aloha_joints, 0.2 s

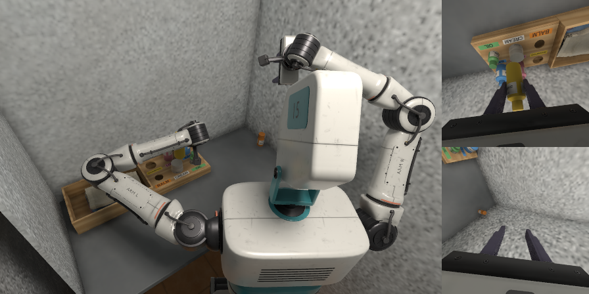R joints 152 12 -97 76 -83 87 -25, 512 -34 1297, 82 -3 -58, 58 -2 82, 57. L joints 109 62 -89 130 63 -101 90, 487 318 984, 62 33 -71, -47 88 0, 44. Torso joints 241. Base. Camera -302 205 1666, 75 -6 -66, -4 -100 4
[1.911, 1.074, -1.556, 2.270, 1.105, -1.761, 1.568, 0.35, 2.645, 0.208, -1.699, 1.334, -1.447, 1.524, -0.441, 0.44, 0.241, 0.000, 0.000, 0.000]

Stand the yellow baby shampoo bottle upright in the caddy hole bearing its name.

[1.898, 1.122, -1.558, 2.265, 1.087, -1.782, 1.577, 0.33, 2.646, 0.208, -1.699, 1.335, -1.447, 1.525, -0.441, 0.44, 0.241, 0.000, 0.000, 0.000]
